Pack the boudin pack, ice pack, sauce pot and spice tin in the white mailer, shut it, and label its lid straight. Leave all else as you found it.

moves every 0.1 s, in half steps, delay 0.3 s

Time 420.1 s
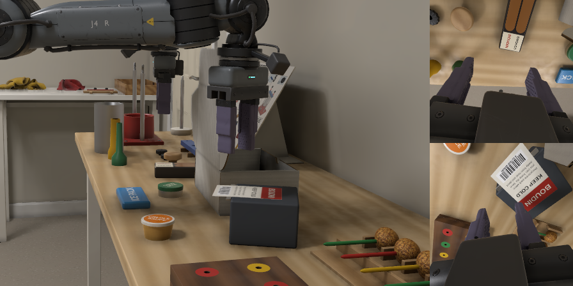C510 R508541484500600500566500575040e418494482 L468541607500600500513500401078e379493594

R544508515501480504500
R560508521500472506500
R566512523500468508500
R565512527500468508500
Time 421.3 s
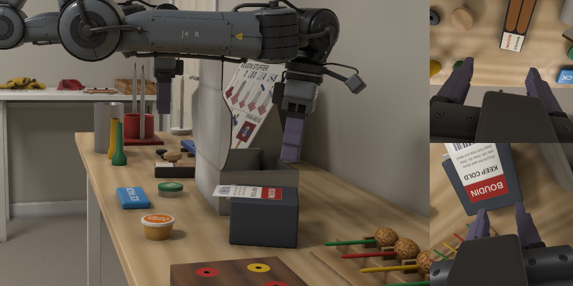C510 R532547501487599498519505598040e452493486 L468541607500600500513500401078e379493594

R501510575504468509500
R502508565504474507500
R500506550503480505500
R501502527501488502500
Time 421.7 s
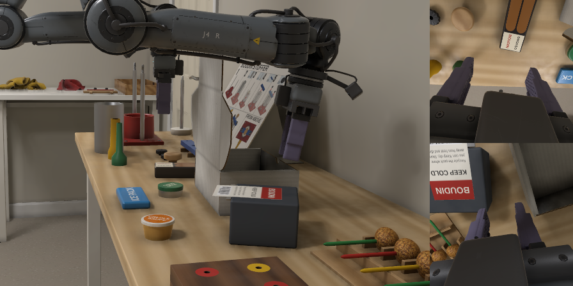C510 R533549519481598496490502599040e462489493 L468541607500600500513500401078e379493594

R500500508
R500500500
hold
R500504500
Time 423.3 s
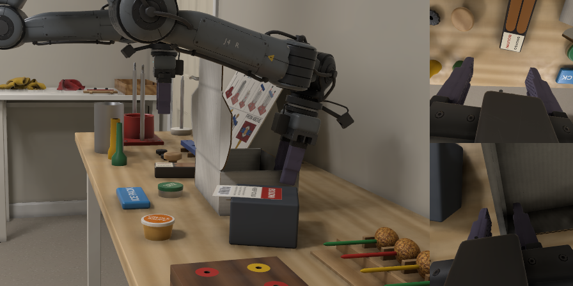C510 R533563528478598495477500597034e469487492 L468541607500600500513500401078e379493594

R499500502500500500497
hold
R500500500500500500497
hold
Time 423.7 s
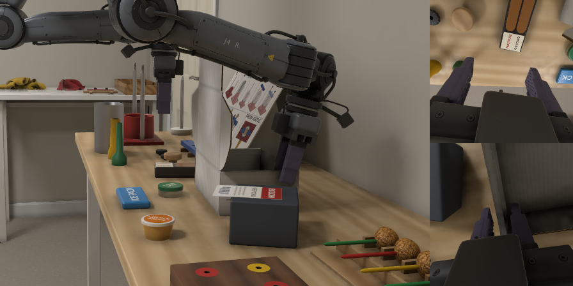C510 R533563528478597495477500597028e469487492 L468541607500600500513500401078e379493594

R500500500500500500497
R500500500
R500500500500500500497
hold
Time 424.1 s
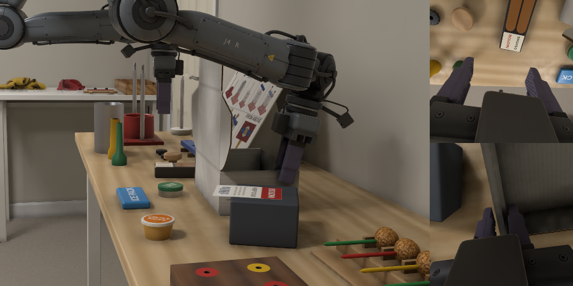C510 R533563528478597495477500597022e469487492 L468541607500600500513500401078e379493594

R500500500500500500497
hold
R500500500500500500497
hold
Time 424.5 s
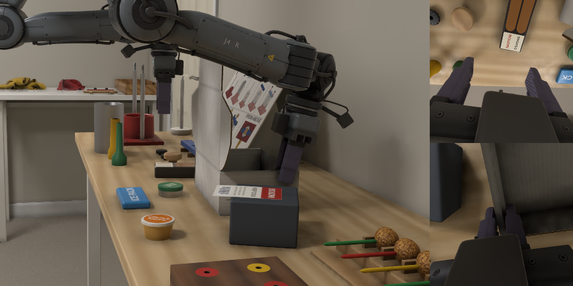C510 R533563528478597495477500597016e469487492 L468541607500600500513500401078e379493594

R500500500500500500497
hold
hold
hold
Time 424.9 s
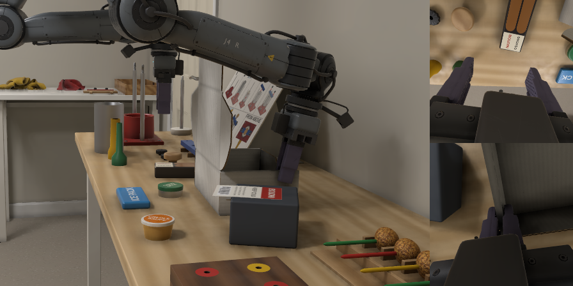C510 R533563528478597495477500597010e469487492 L468541607500600500513500401078e379493594

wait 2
Re511496499
Re520490497
Re524488496
Re528486496
Re531486494
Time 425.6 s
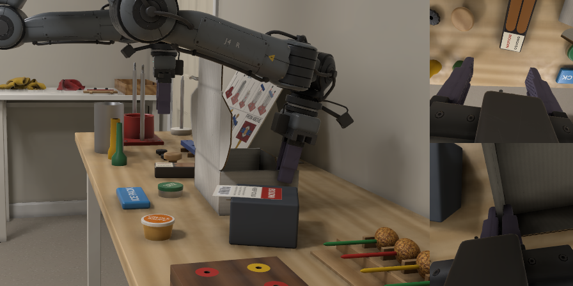C510 R533563528478597495477500597009e471486492 L468541607500600500513500401078e379493594

Re533482493
Re535480493
R502500501e536478492
Re536476492
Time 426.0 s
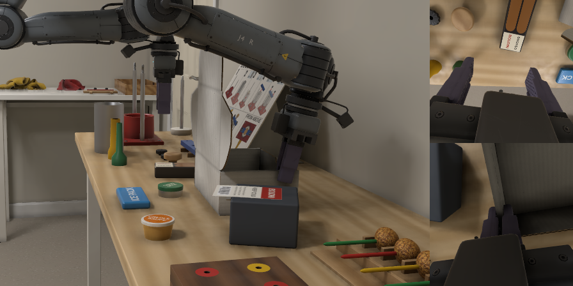C510 R533563528478598495477500597009e476483491 L468541607500600500513500401078e379493594

Re536476492
Re535476493
R500500500e533474495
Re531474494
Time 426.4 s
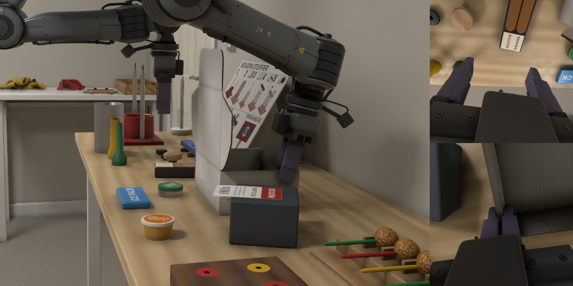C510 R533563528478598495477500597009e483479489 L468541607500600500513500401078e379493594

Re528474496
Re525476499
Re523476500
Re523478500
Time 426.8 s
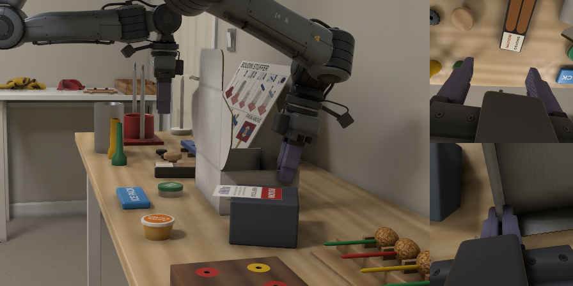C510 R533563528478598495477500597009e492472487 L468541607500600500513500401078e379493594

Re520478502
Re518478501
Re518478501
Re516480502
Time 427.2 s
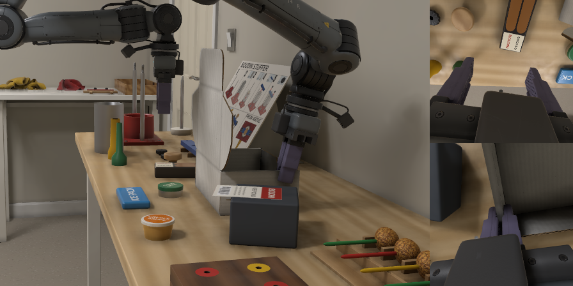C510 R533563528478597495477500597009e497467487 L468541607500600500513500401078e379494594

Re514480502
Re514478502
Re513478504
R500500500e513480504
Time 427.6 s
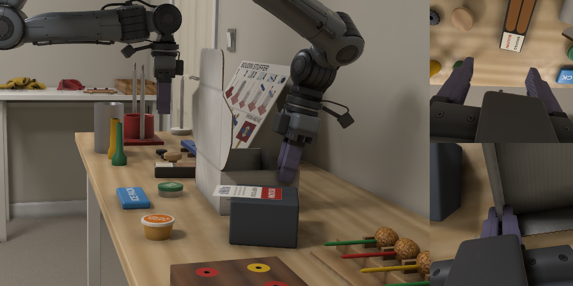C510 R533563528478597495478500597009e500464487 L468541607500600500513500401078e379494594

R498500499500502500500e513482498
R493500494500510500500e507492481
R488500490500520500500
R485500487500530500500
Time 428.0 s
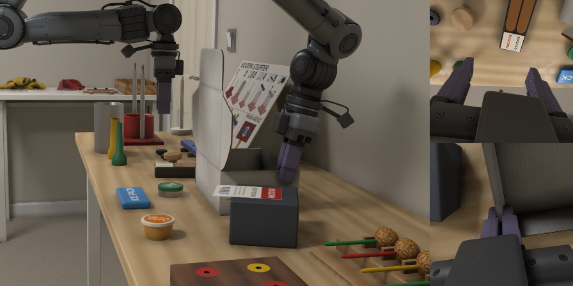C510 R533563528478597495478500597009e503459488 L468541607500600500513500401078e379493594

R483500487500534500500
R482500489500536500500
R480500490500536500500
R479500494500534500500
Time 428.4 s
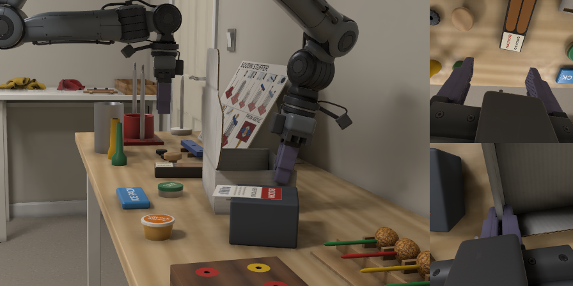C510 R530563526478598499496500600009e503460478 L468541607500600500513500401078e379493594

R478500498499534502500
R477500500501536502500
R477500502502536501500
R474500503500534500500
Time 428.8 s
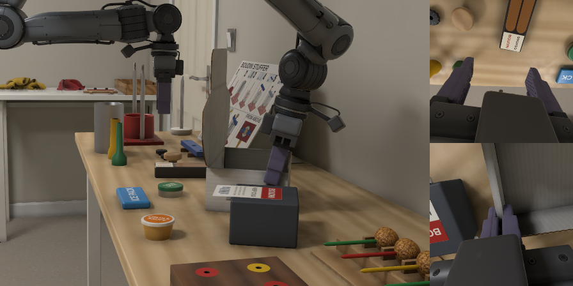C510 R526563524479598504519500598009e501463470 L468541607500600500513500401078e379493594

R473500507500534500500
R474500509500536500500
R476500512500536500500
R475500514502534501500
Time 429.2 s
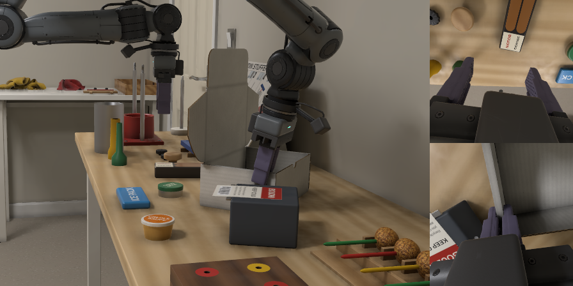C510 R521563525480597510546500589009e497467462 L468541607500600500513500401078e379493594

R475500516502534501500
R474500519499534502500
R475500522499534502500
R475500522502536501500
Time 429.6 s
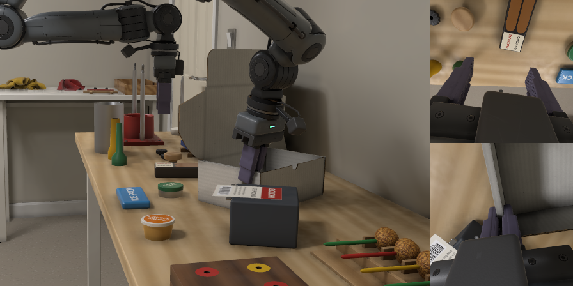C510 R514563527485598516571500571009e491471455 L468541607500600500513500401078e379493594

R475500522502536501500
R476500526500534500500
R477500531500534500500e471526506
R477500531500536500500e469526508
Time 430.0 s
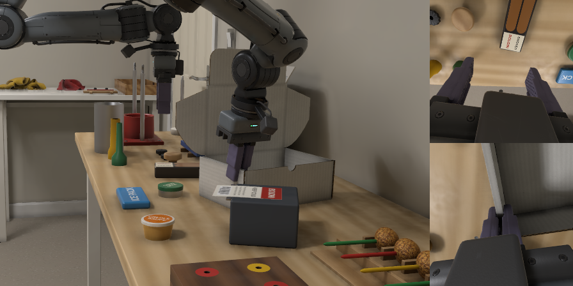C510 R509563532488597519586500552009e487474454 L468541607500600500513500401078e379493594

R477500531500536500500e473522509
R480500534502534501500
R482500534502534501500
R482500534500534500500
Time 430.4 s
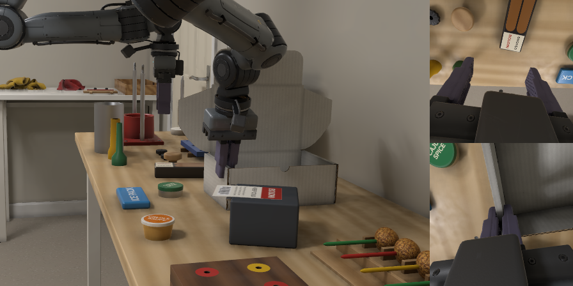C510 R503563539495598521597500523009e479480456 L468541607500600500513500401078e379493594

R483500537500534500500
R485500537500536500500
R488500536500536500500
R488500536502534501500
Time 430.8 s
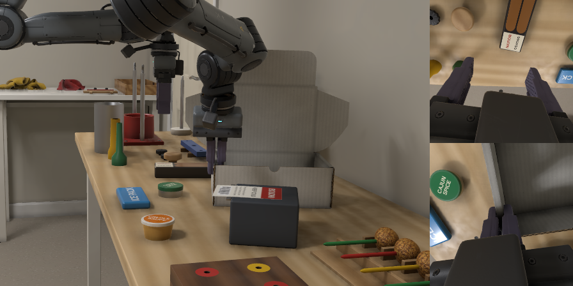C510 R499563546501598522600500496009e474484460 L468541607500600500513500401078e379494594

R490500537502534501500
R491500539500534500500
R493500540500536500500
R495500538500536500500
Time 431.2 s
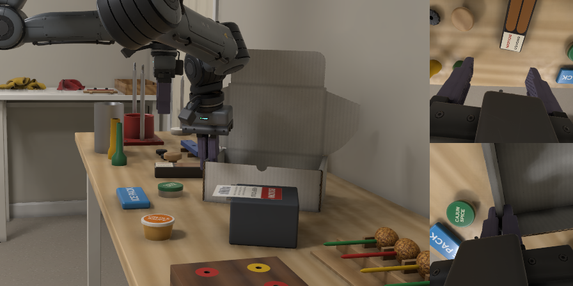C510 R497563554507597521595500469009e469488466 L468541607500600500513500401078e379494594

R496500534501534498500
R498500535501534498500
R500500535502534501500
R504500537502536501500
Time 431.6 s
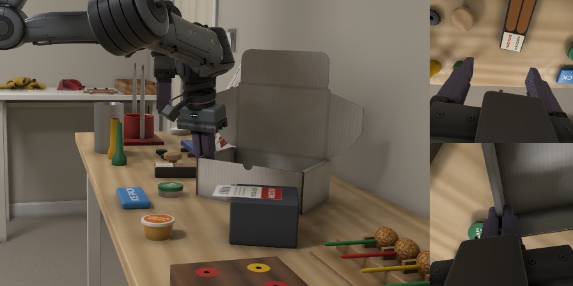C510 R495563562512598518585500447009e466490472 L468541607500600500513500401078e379494594

R505500533501536498500
R508500531501534498500
R508500529500534500500
R511500528500536500500
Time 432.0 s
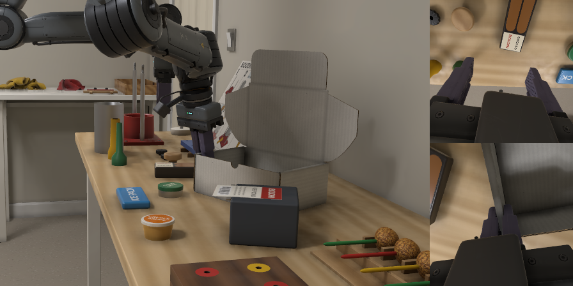C510 R496563571517598514564500423009e463491481 L468541607500600500513500401078e379494594

R513500527501534498500
R513500520501528498500
R508500517500522500531
R504500509500512500500
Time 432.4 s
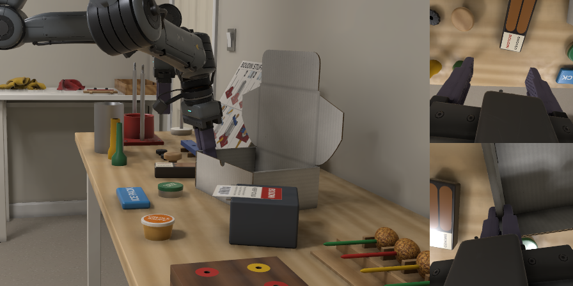C510 R498563577520598509541500409009e463490490 L468541607500600500513500401078e379494594

hold
hold
hold
hold
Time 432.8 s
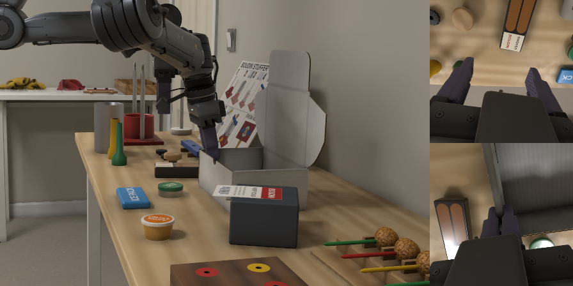C510 R499563580521598506528500404009e463489493 L468541607500600500513500401078e379494594

hold
hold
hold
hold
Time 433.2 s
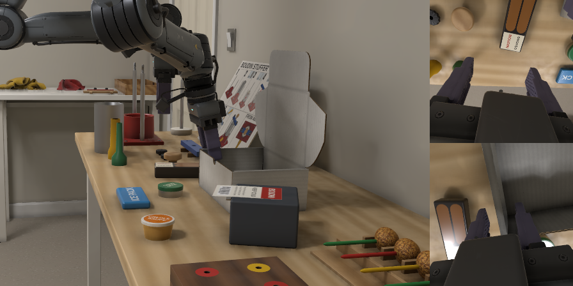C510 R499563580522597506528500404040e463489493 L468541607500600500513500401078e379494594

R500472500
R498448493500500500538 L502504499
R490452464 L514520496
R481468430501500498500 L528540489
R474486409 L542560483
R472502402501500498500 L551568483
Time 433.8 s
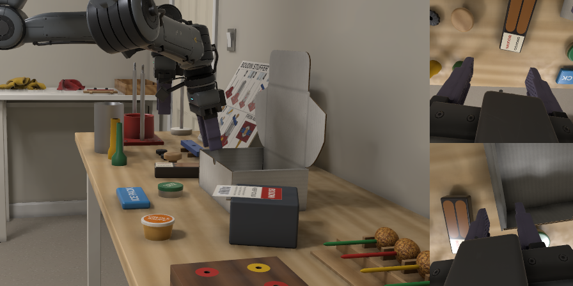C510 R499556579522597506529500404040e461490491 L469542607500600500513500401078e379494594

R472508402501500498500 L546560484501502498500
R470508402 L535546487
R470508402501500498500e484484402 L516524494
R470510402 L504506499
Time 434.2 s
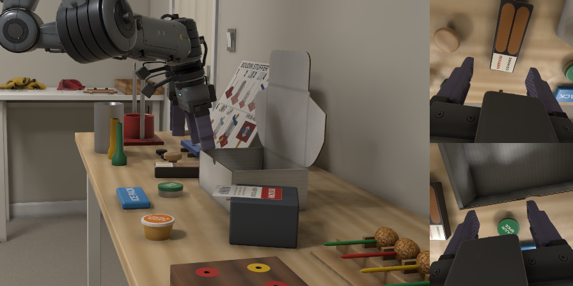C510 R493553559523597507529500404077e455493472 L478555604500600500513500401078e388495593

R472510402501500498500
R469510404
R472508402501500498500
R471508404
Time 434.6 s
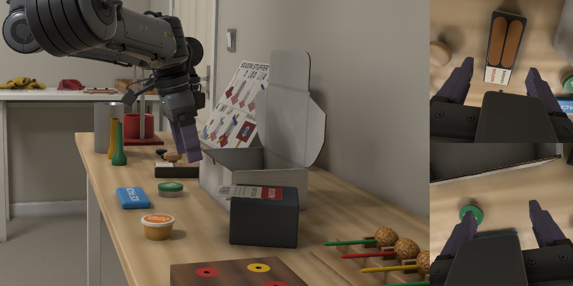C510 R487555537525597508529500404078e451490450 L482559603500600500512500401078e392495593

R472508402499500498500
R469508404
R472508402501500498500e527422429
R473508407
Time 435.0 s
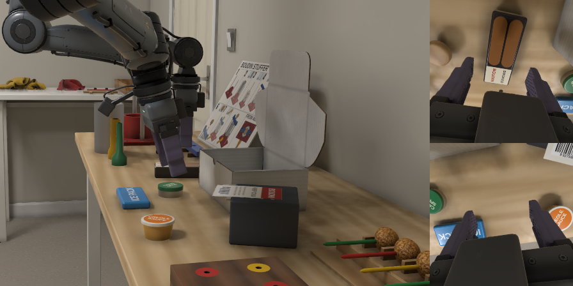C510 R479557512526596508529500404078e454475423 L482559603500600500512500401078e392496593

R479506421501500498500
R480504440
R488502468
hold
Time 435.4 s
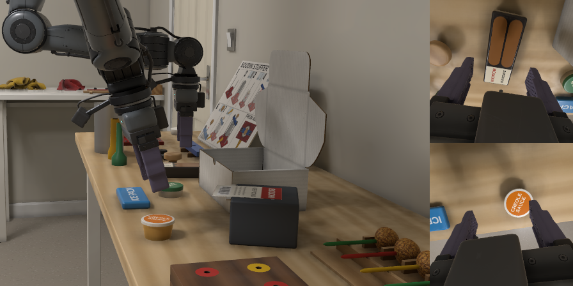C510 R474558494527596508529500404078e457462412 L482559602500600500512500401078e392495593

hold
hold
R506520500 L500520500
R512540501 L500540500
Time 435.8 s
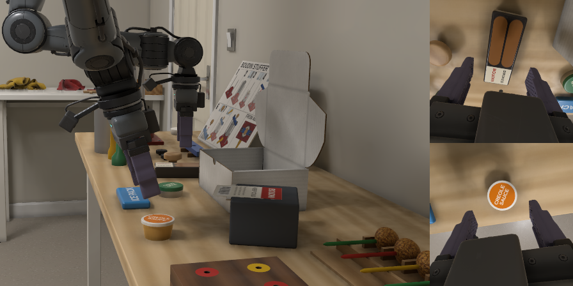C510 R472559488528596508529500404078e457457407 L482559603500600500512500401078e392495593

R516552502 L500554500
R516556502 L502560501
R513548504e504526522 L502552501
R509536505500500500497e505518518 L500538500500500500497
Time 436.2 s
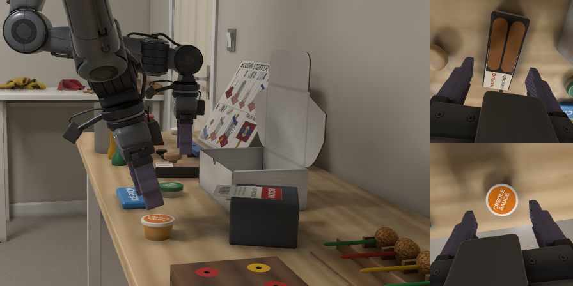C510 R474565488528596508529500404078e456459409 L482565603500600500512500401078e393496592

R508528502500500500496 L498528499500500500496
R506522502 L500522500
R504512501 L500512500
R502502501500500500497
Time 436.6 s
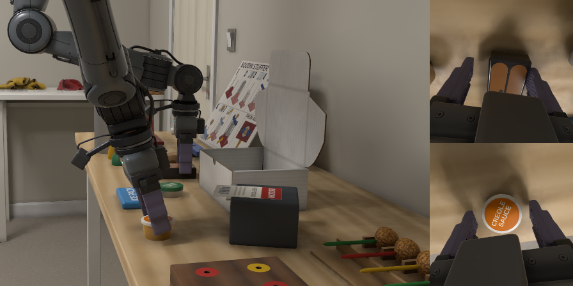C510 R477574489528596508529500404078e457465414 L482576603500600500512500401078e396496590

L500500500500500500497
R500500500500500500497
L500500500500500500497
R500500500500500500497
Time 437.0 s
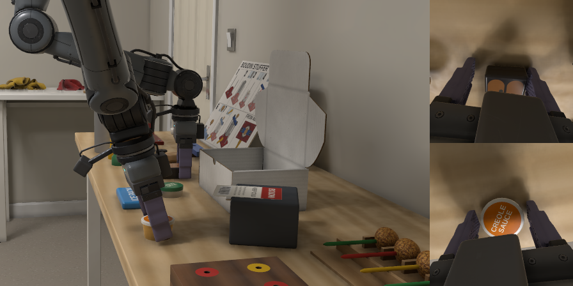C510 R477577489528596508529500404071e456466415 L482578602500600500512500401071e396495590

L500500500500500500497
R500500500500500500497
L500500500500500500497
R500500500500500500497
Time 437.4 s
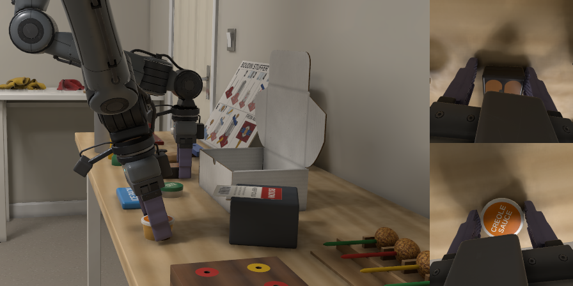C510 R477577489528596508529500404065e456466415 L482578602500600500512500401065e396495590

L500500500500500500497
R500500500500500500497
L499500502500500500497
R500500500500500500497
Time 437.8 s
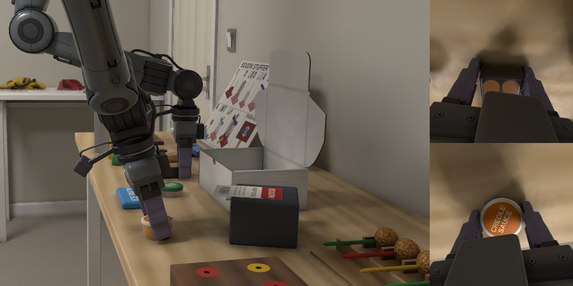C510 R477577489528596508529500404059e456466415 L482578602500600500512500401059e396495590

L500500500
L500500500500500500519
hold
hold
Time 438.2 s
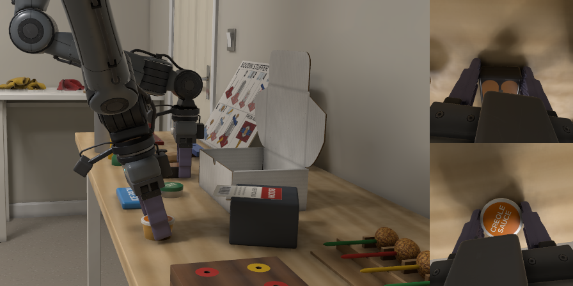C510 R477577489528596508529500404055e456466415 L482578603500600500513500401059e396495590

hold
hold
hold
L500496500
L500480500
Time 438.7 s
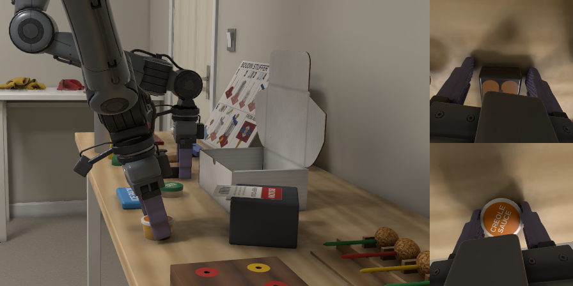C510 R477577489528596508529500404054e456466415 L482578603500600500513500401078e396495590

L500460500
L500440500
L500430500
L500438500
L500456500
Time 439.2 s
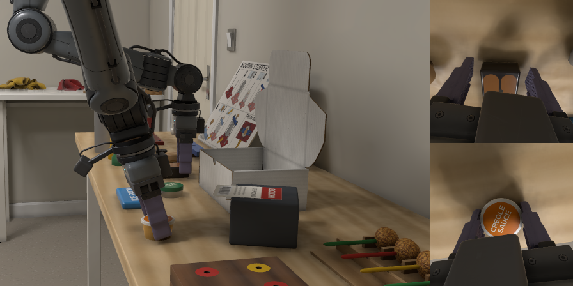C510 R477577489528596508529500404054e456466415 L482573603500600500512500401078e395495590

L500478500
hold
hold
L500500500
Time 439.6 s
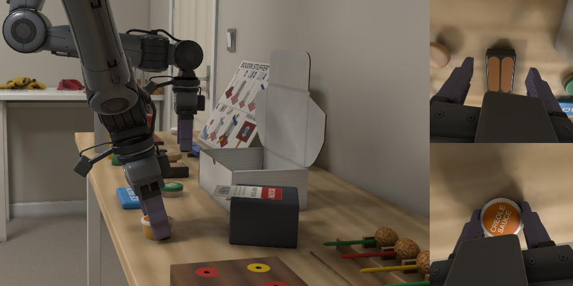C510 R477577489528596508529500404054e456466415 L482560603500600500513500401078e392495592

R500496500
R500480500
R502462501
R506442500
R510426503
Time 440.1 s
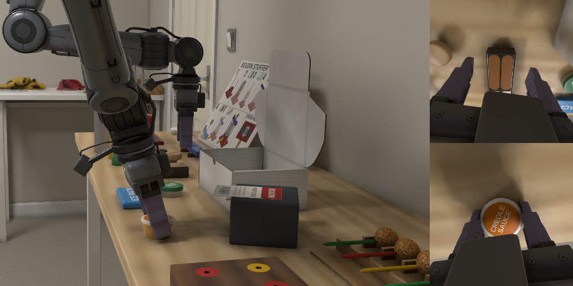C510 R477576489528596508529500404054e456466415 L482559603500600500513500401078e392495593

R517422505
R521426506
R519440506e516474486
R513458504
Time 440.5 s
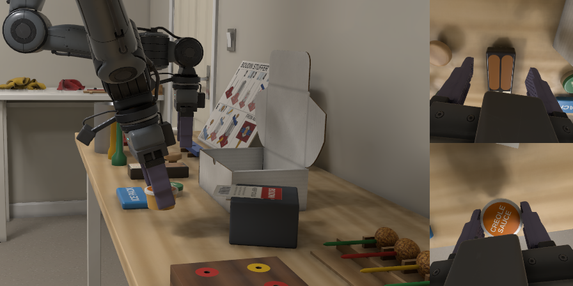C510 R479562489528596508529500404054e458460410 L482559603500600500513500401078e392495593

R510478503
hold
hold
hold
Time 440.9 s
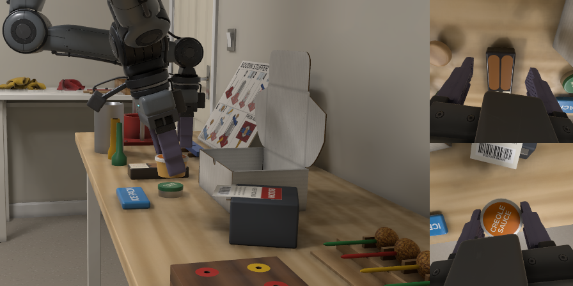C510 R483550491528596508529500404054e460455407 L482559603500600500513500401078e392496593

L485500496500496500500
L467500491500490500500
L450500486500486500500
L442500485500482500500
L448500487500484500500
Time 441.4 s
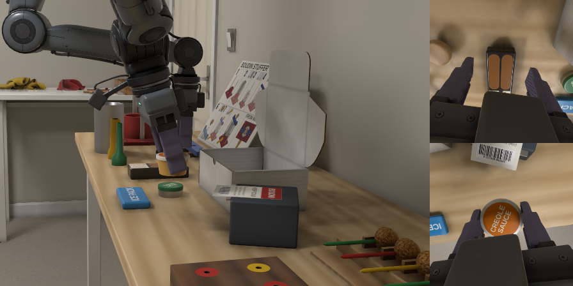C510 R483550491528596508529500404054e461454407 L479559602500600500515500401078e389495592

L463500491500490500500
L483500495
L494500498500498500500
L500500500
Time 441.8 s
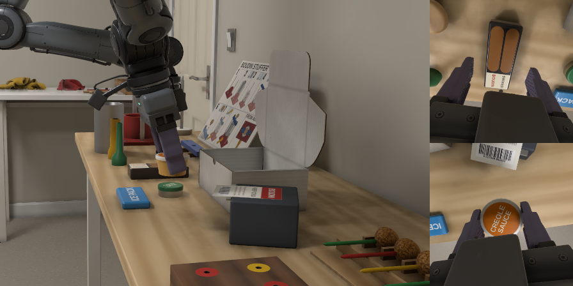C510 R483550491528596508529500404054e461454407 L469559599500600500526500403078e380493592

hold
L502504501
L500520500
L500538500
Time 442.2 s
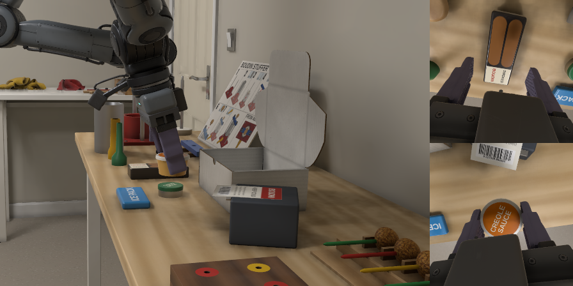C510 R483550491528596508529500404054e461454407 L467559599500600500528500404078e377493592

L500554500
L500560500
L500550500
L500536500500500500497
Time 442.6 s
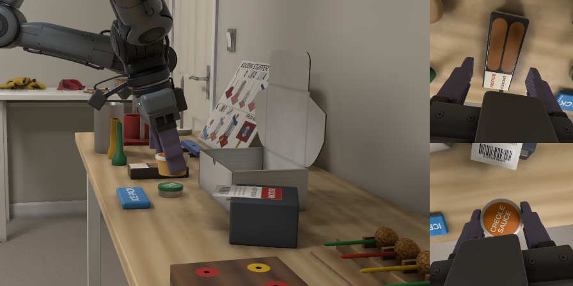C510 R483550491528596508529500404054e461454407 L467565599500600500528500404078e378493591

L502528501
L500522500500498500496
L500512500
L500504500500500500497
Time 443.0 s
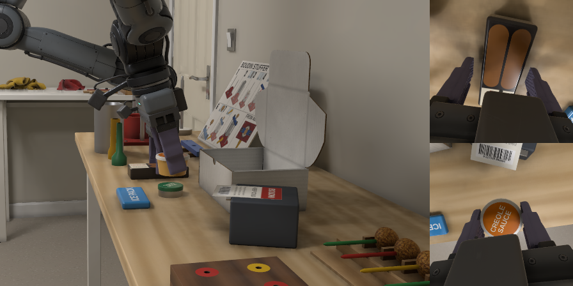C510 R483550491528596508529500404054e461454407 L467576599500600500528500404078e382494587

hold
L500500500500500500497
hold
L498500499500500500497
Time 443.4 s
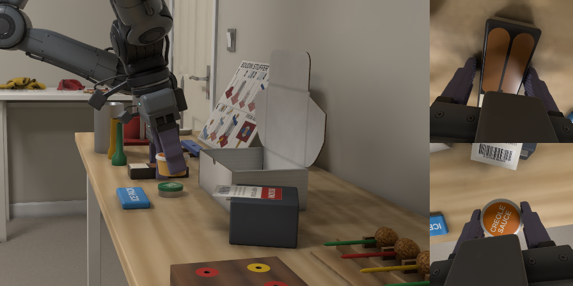C510 R483550491528596508529500404054e461454407 L467578599500600500528500404072e382494587

hold
L500500500500500500497
hold
L500500500500500500497
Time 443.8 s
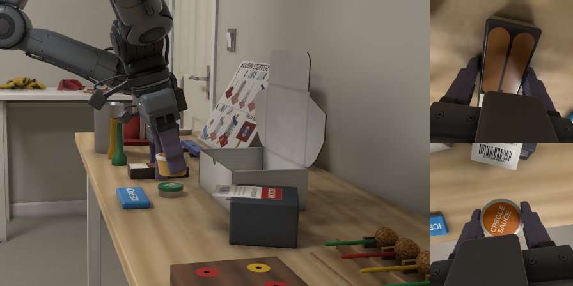C510 R483550491528596508529500404054e461454407 L467578599500600500528500404066e382494587

hold
L500500500500500500497
hold
L500500500500500500497
